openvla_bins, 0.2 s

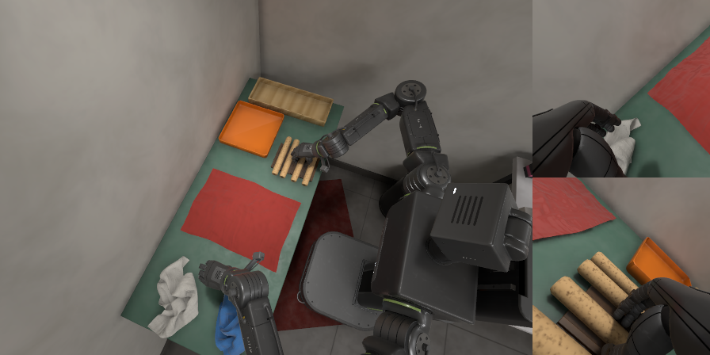R 140 -62 1063, 1 39 92, -93 -33 15, 29, tips 12 19 105, 18 60 105, 3 60 105, -11 60 102, -23 62 92. L -126 269 757, -1 40 92, 93 34 -14, 81, tips 13 10 103, 18 -89 104, 3 -90 105, -11 -90 102, -24 -88 86. Base. Camera 1783, -1 -39 -92

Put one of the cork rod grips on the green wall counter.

128 128 128 128 128 128 58 129 132 128 128 124 128 128 125 128 128 125 128 128 124 128 128 128 128 128 128 128 255 128 128 128 128 128 128 128 128 128 128 128 128 128 128 128 128 128 128
